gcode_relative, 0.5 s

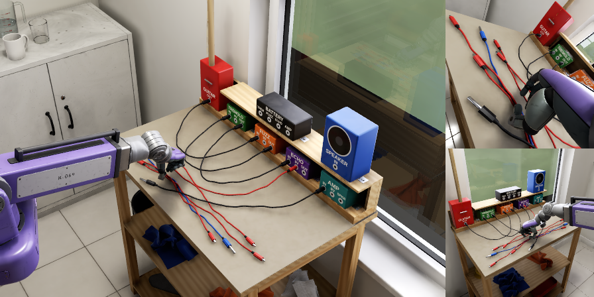R 544 297 866, -3 2 -100, 62 78 0, 6, tips 18 30 103, 18 66 105, 7 36 87, -9 31 78, -18 33 70. Base. Camera 319 -1123 2053, 22 76 -61, 96 -28 0

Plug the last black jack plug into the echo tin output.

G91 G1 X-0.2 Y0.4 Z0.0 A0.0 B0.0 C0.0 S5.9
M100 (base) -40.2 -27.2 0.0
